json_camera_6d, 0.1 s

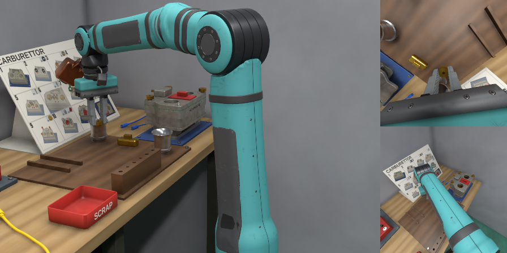R -257 -19 1579, 1 96 29, -83 17 -53, 22. Camera 539, 0 -95 -30
{"arm": {"position": [-0.257, -0.019, 1.579], "rotation": [0.561, 0.238, -0.793, -0.828, 0.171, -0.534], "gripper": 0.022}}

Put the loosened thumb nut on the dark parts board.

{"arm": {"position": [-0.262, 0.035, 1.593], "rotation": [0.227, 0.290, -0.930, -0.974, 0.072, -0.215], "gripper": 0.000}}
